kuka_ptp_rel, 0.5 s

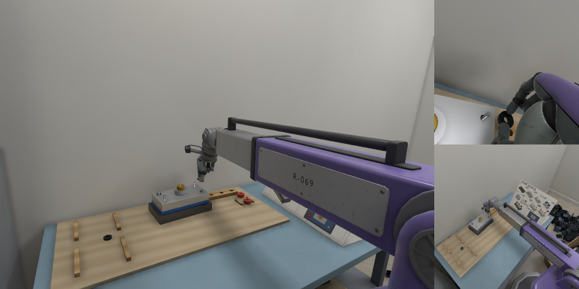R joints -8 87 197 -6 -51 16, 832 113 111, 0 7 -100, 100 -9 -1, 1, tips 18 31 104, 18 63 105, 7 32 70, -8 29 64, -17 31 57. Torso joints 709. Base. Camera -63 308 473, 94 -27 -23, -27 -96 4

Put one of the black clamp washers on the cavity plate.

PTP_REL {A1 -0.65, A2 -0.21, A3 7.0, A4 -0.73, A5 -0.09, A6 1.47}
GRIP(0.0)
